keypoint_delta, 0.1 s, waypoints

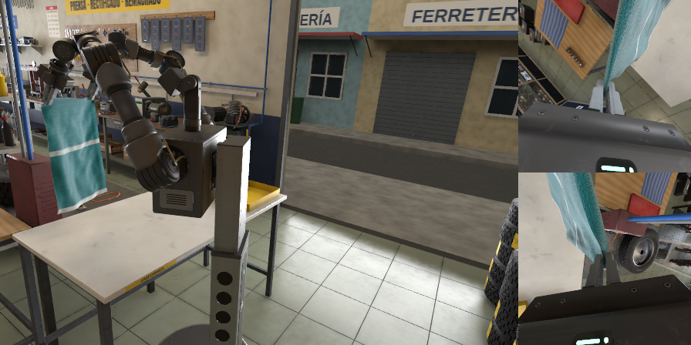R -751 146 1482, -46 88 5, -88 -47 10, 7. L -781 147 1224, -46 88 6, 88 47 -11, 7. Base. Camera 757, 2 29 96, 100 -7 0

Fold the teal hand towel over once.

R498501500506503502498499503 L499500498504502499496498500 B500500501
